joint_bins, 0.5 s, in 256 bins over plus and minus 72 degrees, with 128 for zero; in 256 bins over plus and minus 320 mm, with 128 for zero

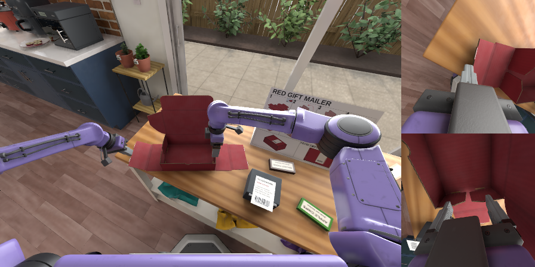R joints 96 25 74 90 -58 -92 -1, 515 -61 88, 1 0 -100, 100 3 1, 80. L joints 122 68 33 104 -60 -51 39, 508 341 46, 22 -26 -94, 4 -96 28, 0. Torso joints 733. Base. Head 0 50. Camera 124 3 645, 64 0 -77, 0 -100 0

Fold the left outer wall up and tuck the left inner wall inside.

128 128 128 128 128 128 128 217 93 116 150 94 214 94 79 0 128 128 128 128 128 128
